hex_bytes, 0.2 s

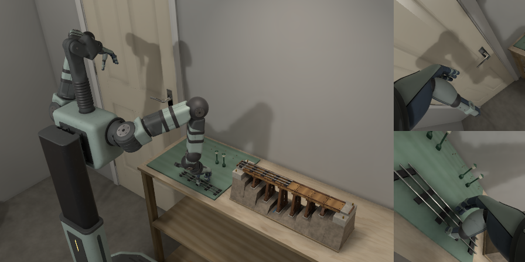R -40 1210 1509, 0 100 0, 68 0 74, 41, tips 13 12 104, 20 66 105, 5 66 105, -9 34 56. L -512 783 1996, 0 100 0, -59 0 -80, 81, tips 13 10 103, 18 -89 104, 3 -89 105, -11 -90 102. Base. Camera 2092, -3 52 85, 100 6 0

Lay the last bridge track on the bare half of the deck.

80080B8518008008009698018218008007C88008007CD801800800800800800800800800800000800800800800800800800800800800800800800800800
